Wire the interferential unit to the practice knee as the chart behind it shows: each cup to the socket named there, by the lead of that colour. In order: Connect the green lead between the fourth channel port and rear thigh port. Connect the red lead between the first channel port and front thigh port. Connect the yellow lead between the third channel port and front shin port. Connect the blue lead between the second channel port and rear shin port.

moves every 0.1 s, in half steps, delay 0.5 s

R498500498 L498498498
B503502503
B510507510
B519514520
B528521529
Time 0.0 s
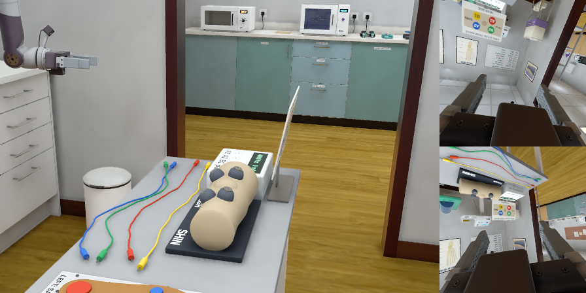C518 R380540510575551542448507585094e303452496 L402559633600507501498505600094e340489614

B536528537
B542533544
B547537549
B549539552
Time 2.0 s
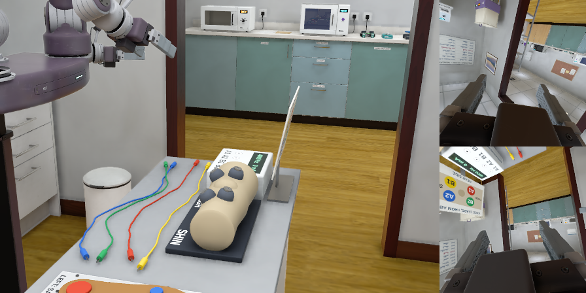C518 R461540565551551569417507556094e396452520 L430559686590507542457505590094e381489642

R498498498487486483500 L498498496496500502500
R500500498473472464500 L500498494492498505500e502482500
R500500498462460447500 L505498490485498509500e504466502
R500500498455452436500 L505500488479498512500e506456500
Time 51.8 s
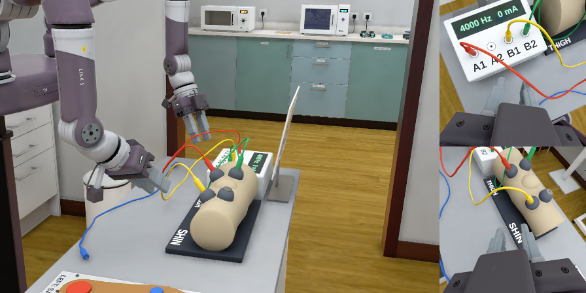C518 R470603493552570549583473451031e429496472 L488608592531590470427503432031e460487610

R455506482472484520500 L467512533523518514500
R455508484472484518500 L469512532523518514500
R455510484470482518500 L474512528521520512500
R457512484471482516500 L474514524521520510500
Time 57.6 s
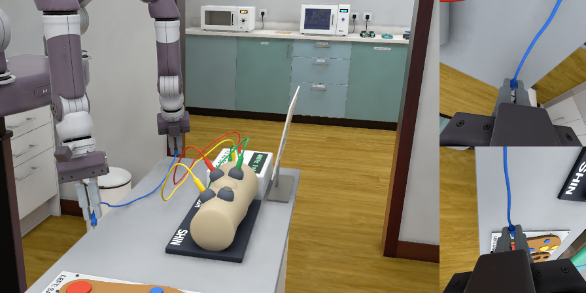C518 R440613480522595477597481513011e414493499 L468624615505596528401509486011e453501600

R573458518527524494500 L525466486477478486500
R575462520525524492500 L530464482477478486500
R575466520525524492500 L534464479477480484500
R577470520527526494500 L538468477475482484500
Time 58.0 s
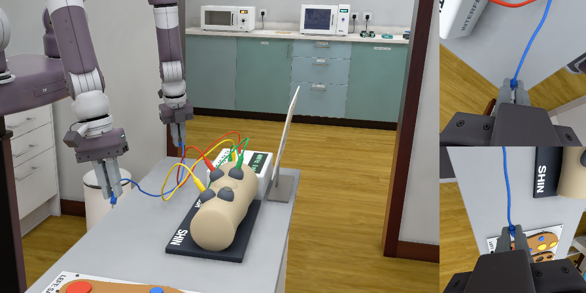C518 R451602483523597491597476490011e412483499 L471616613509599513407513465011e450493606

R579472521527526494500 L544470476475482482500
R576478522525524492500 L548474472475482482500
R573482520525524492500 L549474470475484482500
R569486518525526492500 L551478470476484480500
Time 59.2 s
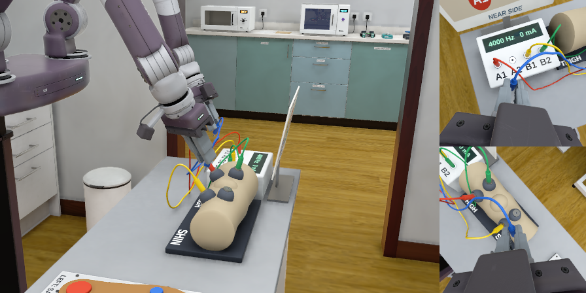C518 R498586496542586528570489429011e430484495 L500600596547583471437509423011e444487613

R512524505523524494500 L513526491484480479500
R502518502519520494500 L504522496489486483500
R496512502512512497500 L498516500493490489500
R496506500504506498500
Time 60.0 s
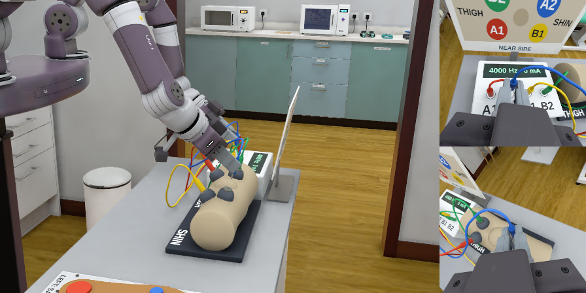C518 R510592499561570538541513410011e435496492 L513606588576556467460500408011e446507609

R496506502 L498506500500500498500
R492514501 L498514500
R492514499502500498500 L498516498
R494512500 L498512498
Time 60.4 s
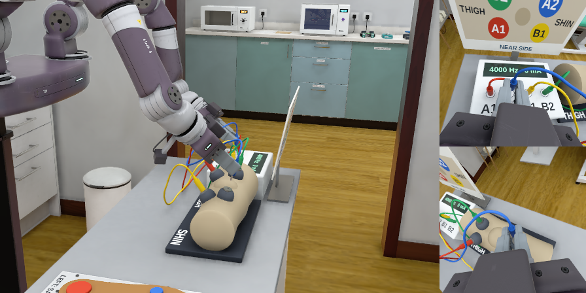C518 R510592499561569538540514409011e435497492 L513607588577555467461500408011e446509609

R494510501500500500500 L498510500
R494510501 L498510502
R496508502 L498508502
R496506502 L498508500
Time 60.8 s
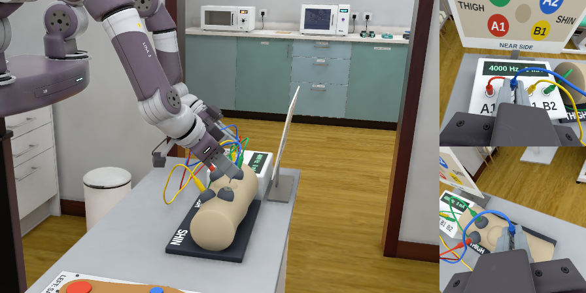C518 R509594499562569538540514409011e436498492 L513609588577554467461500408011e446511609

R496506500 L498506500
R496506502 L498506500
hold
R496504502
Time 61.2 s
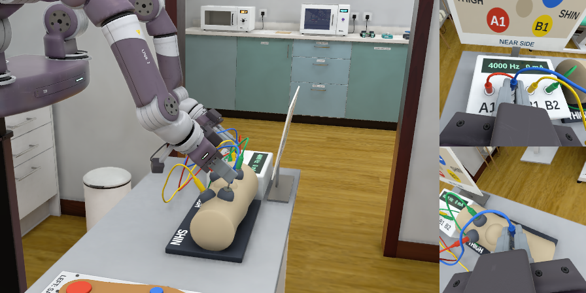C518 R508597499562569538540515410011e436500491 L513612588577554467461500408011e447514609

hold
hold
R494512501 L498512500
R492518501 L498520500
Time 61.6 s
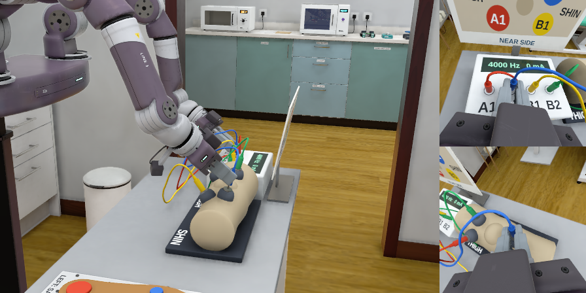C518 R508598499562568538540514410011e436502491 L513613588578553467461500408011e448515609

R492524503 L498524502
R490528503 L496528502
R490534503 L496534502
R490538503 L498540502
R490538503
L498532502
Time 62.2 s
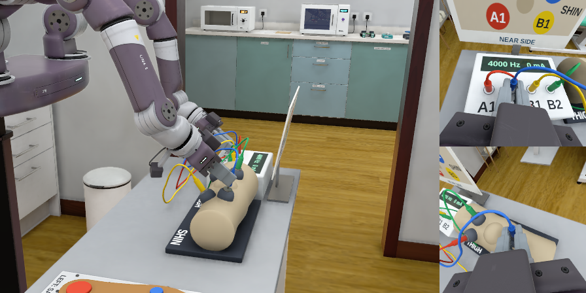C518 R508599499563568539540514410011e436503491 L513614588578553467461500408011e448517609

hold
hold
hold
R494516503 L498518502
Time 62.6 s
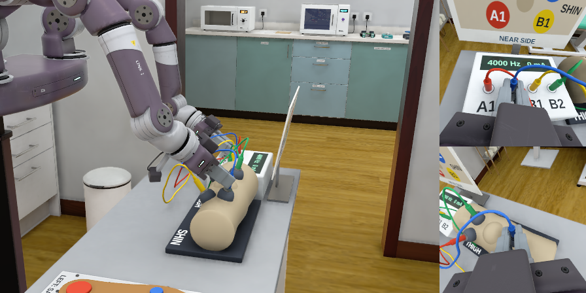C518 R508600499565565539541514410011e436505490 L513615588580550466461500408011e449520609

R498504502 L498504502
R500498502 L498498500
R500496502 L498496500
L498494500
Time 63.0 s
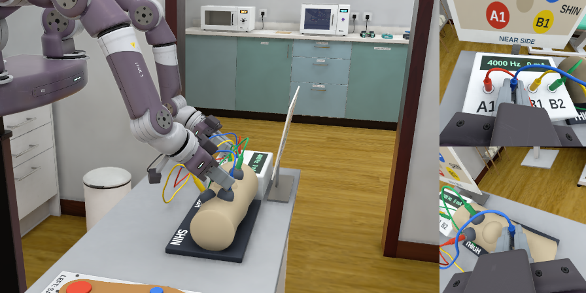C518 R507601499565565539541514410011e436506490 L513615588580550466460500408011e449521609

R498494502
hold
hold
R498494502500500498524 L498494500500500498524
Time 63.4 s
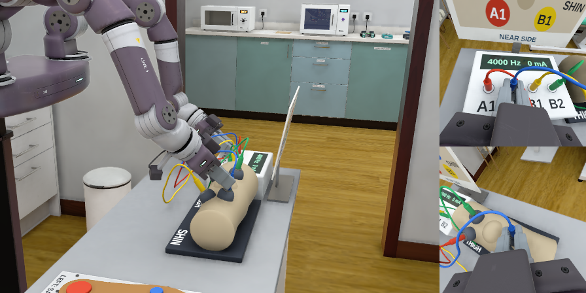C518 R508601499561569539540515410011e436503491 L513615588577554467461500408011e448518609

hold
hold
hold
R496500498 L496500502
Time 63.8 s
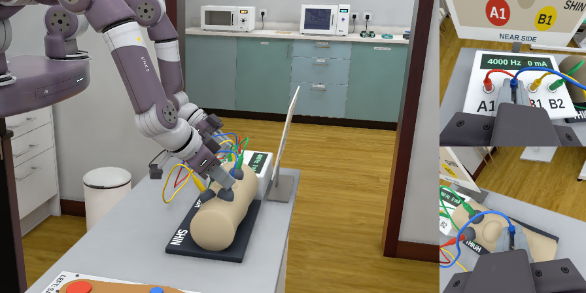C518 R508601499561569538540514409011e436503491 L513615588577555467461500408011e448517609

R492494495 L490494503
R483482491500500502500 L479486508500500502500
R471470484500498504500 L468476517502500504500
R460460473495498510500 L459468529503500510500
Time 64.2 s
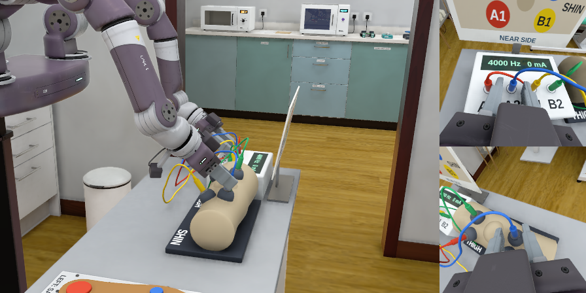C518 R508600500562569538540514409035e436502491 L513614588578554468461500408035e448517608

R451450464492496519500 L455458538506500519500
R447446458490496525500 L452452548510500525500
R444444453488496527500 L450450552512500529500
R451452460488496525500 L456458545510500525500
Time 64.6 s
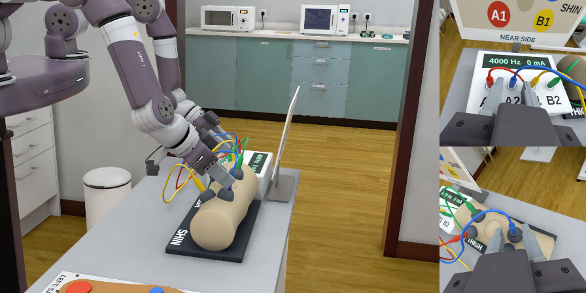C518 R505597498561569538540515409035e435500490 L510613589577555468461500408035e447515609

R464466473492496519500 L469470534508500519500
R479480484495498512500 L482484521505500512500
R491492493498498506500
L498498502
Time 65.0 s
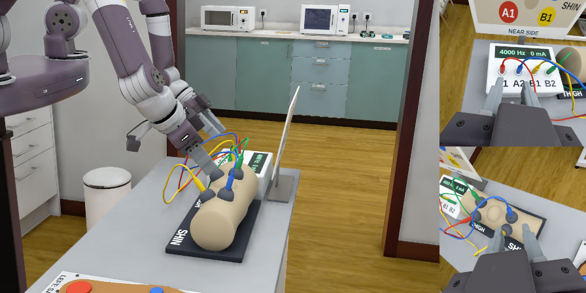C518 R495587489550580535540515409035e429488488 L500603599568568471461500408035e442500614

hold
R498498500
hold
hold
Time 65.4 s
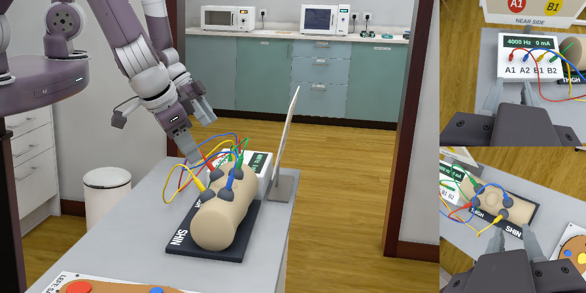C518 R488580484539587531540514409035e425479488 L494598605559576475461500408035e437488617

hold
hold
hold
hold
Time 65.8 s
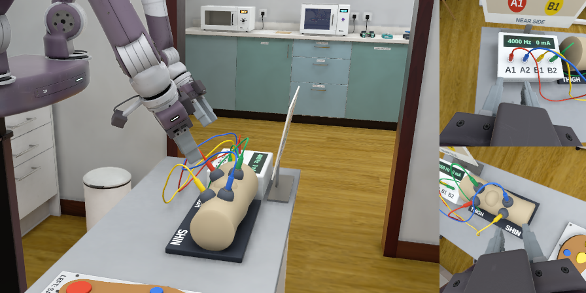C518 R488580484539587531540514410035e425479488 L494598605559577475461500408035e437488617

hold
hold
hold
hold
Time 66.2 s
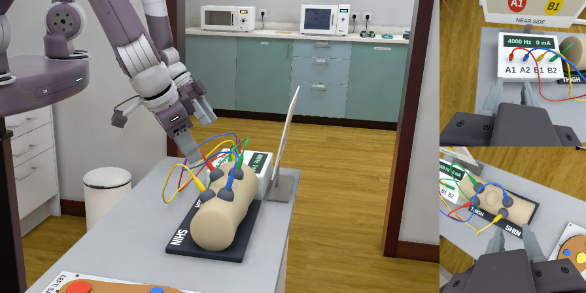C518 R488580484539587531540514410035e425479488 L495598605559577475461500408035e437488617

done
